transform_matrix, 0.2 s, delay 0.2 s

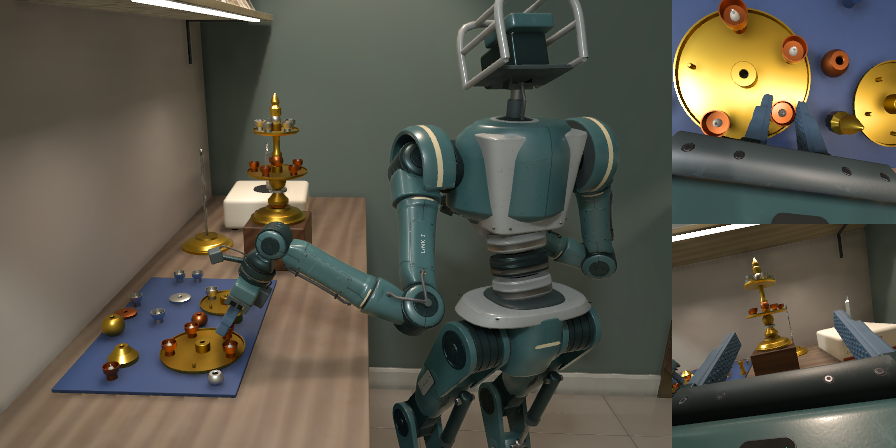R 305 74 212, 46 80 38, 87 -50 1, 110. L 8 651 41, 20 46 -87, 92 -40 0, 27. Base. Camera -1004 775 577, 90 -32 -31, -33 -94 0
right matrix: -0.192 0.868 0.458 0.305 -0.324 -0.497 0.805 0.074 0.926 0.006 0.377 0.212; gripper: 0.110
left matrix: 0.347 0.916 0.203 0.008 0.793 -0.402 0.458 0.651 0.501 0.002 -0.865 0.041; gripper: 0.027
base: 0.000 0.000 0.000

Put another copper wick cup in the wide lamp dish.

left matrix: 0.347 0.916 0.203 0.008 0.796 -0.402 0.453 0.651 0.496 0.005 -0.868 0.041; gripper: 0.038
